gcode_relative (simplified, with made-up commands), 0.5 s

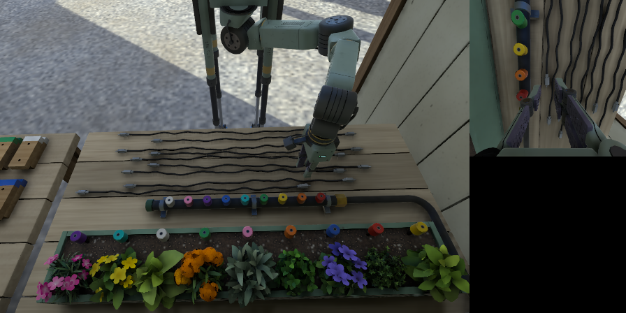R 770 181 119, 0 0 -100, -100 -6 0, 24. Base. Camera 1123 -18 716, -56 -1 -83, 1 100 -2

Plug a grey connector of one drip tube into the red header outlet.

G91 G1 X3.2 Y1.8 Z-46.7 A0.1 B0.0 C-0.5 S24.3
